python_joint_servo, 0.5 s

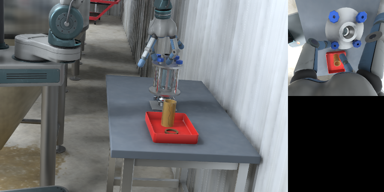R joints 59 -51 8 115 -10 50 59, 508 -156 211, 14 9 -99, 50 -87 -1, 43, tips 0 -32 158, 124 0 139, 0 29 157, -124 0 138. Torso joints 586. Camera -150 -1603 577, 36 88 -31, 93 -35 10
arm.servo_j([1.035, -0.890, 0.136, 2.007, -0.166, 0.869, 1.038])
arm.gripper.move(0.043)
arm.move_thumb(0.000, -0.032, 0.158)
arm.move_index(0.124, 0.000, 0.139)
arm.move_middle(0.000, 0.029, 0.157)
arm.move_ring(-0.124, 0.000, 0.138)
torso.move(0.586)

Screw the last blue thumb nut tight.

arm.servo_j([0.971, -0.939, 0.086, 2.070, -0.136, 0.835, 1.125])
arm.gripper.move(0.039)
arm.move_thumb(0.000, -0.028, 0.158)
arm.move_index(0.124, 0.000, 0.138)
arm.move_ring(-0.125, 0.000, 0.138)
